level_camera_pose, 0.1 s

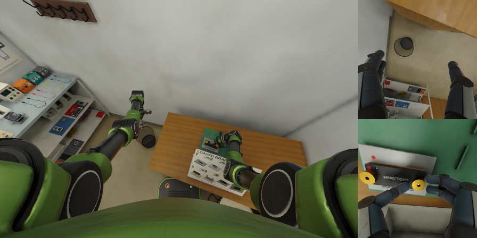R 328 1020 341, 0 100 0, 99 0 -12, 29, tips 0 -23 130, 12 23 131, -12 23 131. L -287 858 502, 0 100 0, -3 0 -100, 126, tips 0 75 145, 12 -74 147, -12 -74 147. Base. Camera 1062, 0 86 52, 100 0 0
R582755335500600500599500488029t500500500i500500500m500500500 L428714375500600500497500400126t500500500i500500500m500500500 B500500500

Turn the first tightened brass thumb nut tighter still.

R582754335500600500599500488029
